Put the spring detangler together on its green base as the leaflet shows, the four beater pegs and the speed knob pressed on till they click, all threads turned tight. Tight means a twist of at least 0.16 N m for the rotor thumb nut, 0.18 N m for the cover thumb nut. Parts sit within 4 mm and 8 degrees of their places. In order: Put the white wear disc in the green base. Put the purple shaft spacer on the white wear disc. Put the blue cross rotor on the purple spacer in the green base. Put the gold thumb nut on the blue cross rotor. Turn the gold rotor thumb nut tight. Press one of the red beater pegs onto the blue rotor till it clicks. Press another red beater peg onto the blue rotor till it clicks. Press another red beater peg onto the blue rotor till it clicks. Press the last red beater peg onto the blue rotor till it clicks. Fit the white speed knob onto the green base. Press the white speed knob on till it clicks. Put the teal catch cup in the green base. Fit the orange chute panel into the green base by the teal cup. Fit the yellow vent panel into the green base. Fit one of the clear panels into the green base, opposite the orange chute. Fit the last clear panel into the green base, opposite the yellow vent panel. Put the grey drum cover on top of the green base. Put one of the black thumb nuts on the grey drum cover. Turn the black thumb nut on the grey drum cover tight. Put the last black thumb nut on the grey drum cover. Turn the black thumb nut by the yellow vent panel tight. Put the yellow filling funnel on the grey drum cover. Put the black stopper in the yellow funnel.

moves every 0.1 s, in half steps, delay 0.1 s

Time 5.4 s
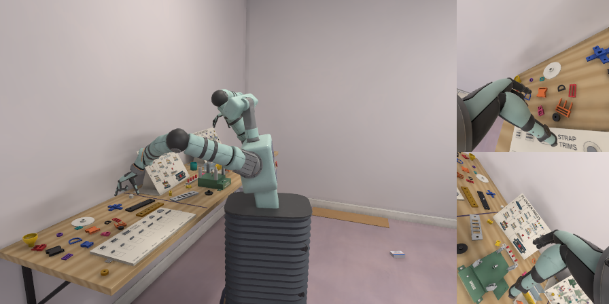C513 R488566750500600500401501517081t513490603i518589604m503590605e486518684 L375624601500600500598500519061t513510603i513411604m505464563e448552552

B540541434
B536536441
B530530452
L507494504 B521522466
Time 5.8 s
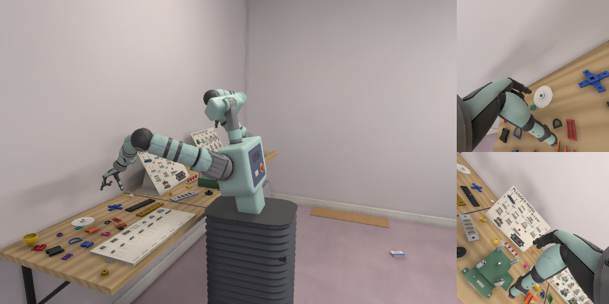C513 R491566745501600500406501535081t513490603i518589604m503590605e477517681 L353625620500600500600500500061t513510603i513411604m505464563e414551558

B511512482
hold
hold
hold
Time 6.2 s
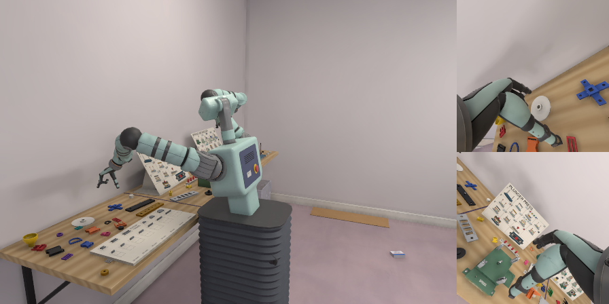C513 R492566744500600500408501540081t513490603i518589604m503590605e474517680 L348624625500600500600500495061t513510603i513411604m505464563e403551562

hold
hold
hold
hold
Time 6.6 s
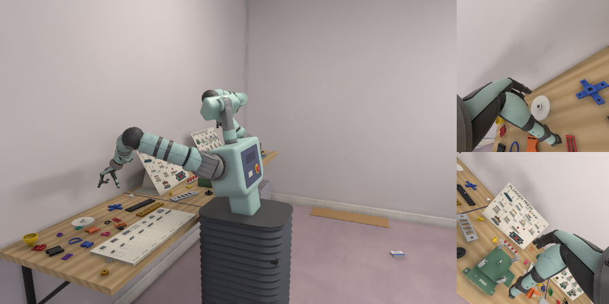C513 R492566744501600500408501540081t513490603i518589604m503590605e474517680 L348625625500600500600500495061t513510603i513411604m505464563e403551562

hold
hold
L501498498i500501500
L488510492503498499500t500494501i500506501
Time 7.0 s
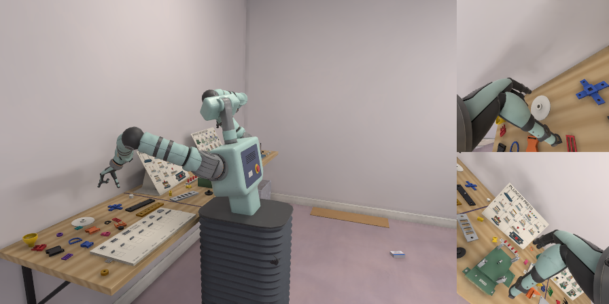C513 R493566744500600500408500540081t513490603i518589604m503590605e474517680 L348624625500600500600500495061t513510603i513411604m505464563e403551562

L476522486507496499500t500491500i500510498
L461534479511494501500t500488495i500515490
L452544472513492502500t500487489i500513487
L444552468515490501500t500489487i500510489
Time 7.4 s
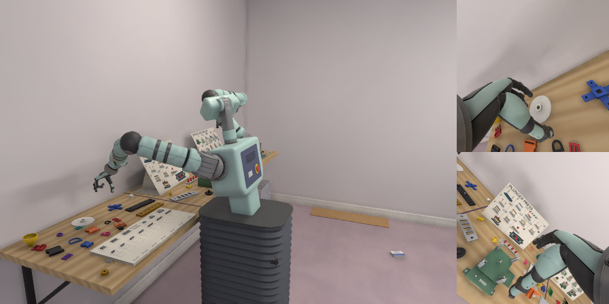C513 R492566744500600500408501540081t513490603i518589604m503590605e474517680 L340632621500600507600500500039t513497600i513429597m505464563e401558560

L441556466517490502500t500489491i499503495
L443554467517490502500t500496495i500503498
L446552469516490504500t500497498i500503500
L453546472513490504500t500499499i500501500
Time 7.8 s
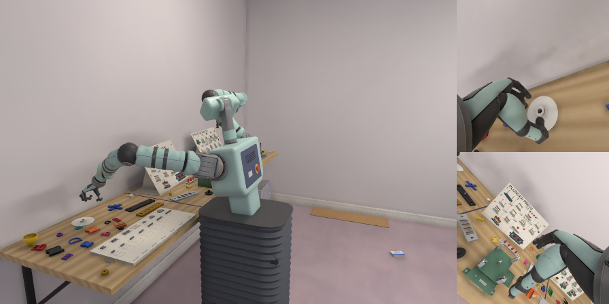C513 R492566744500600500408500540081t513490603i518589604m503590605e474517680 L328643616500598518600499506028t513488591i513433591m505464563e398567559

L461536479510492503500t500495499i500503499m500500499
L472524484508496502500t500498500i500501500
L484516488505496503500t500497500i500504499
L492506494t500494499i501507498m500500497
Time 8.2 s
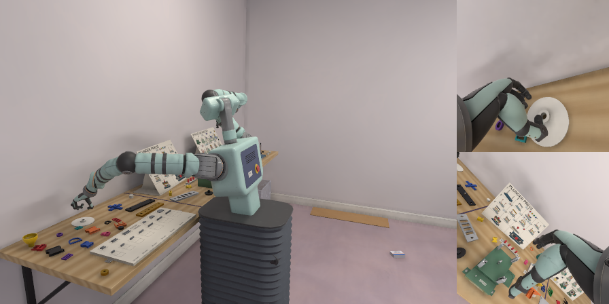C513 R492566744500600500408501540081t513490603i518589604m503590605e474517680 L320651611498597525599500511024t513485590i513435591m505464562e397576560

Lt500501500i500499500m500500501
Lm500500501
hold
hold
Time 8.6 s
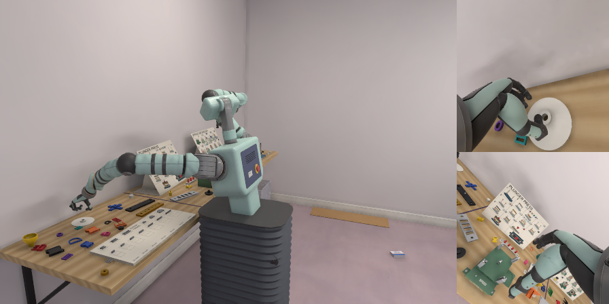C513 R492566744500600500408501540081t513490603i518589604m503590605e474517680 L319651611497597525599500512023t513485590i513436591m505464562e397577560

hold
L504494500
L506492501
hold
hold
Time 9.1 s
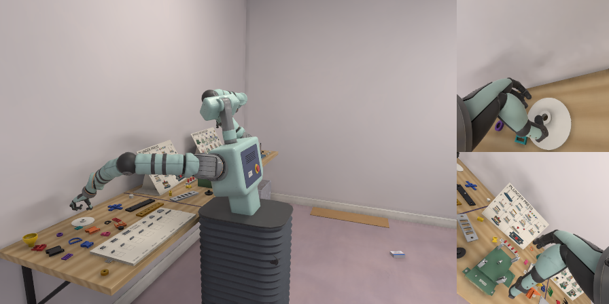C513 R492566744500600500408501540081t513490603i518589604m503590605e474517680 L320651611497597525599500512024t513486590i513435591m505464562e397577560

hold
L503516499e498512513
L503536499e496526518
L501546498503500499500e495536520
L501550498
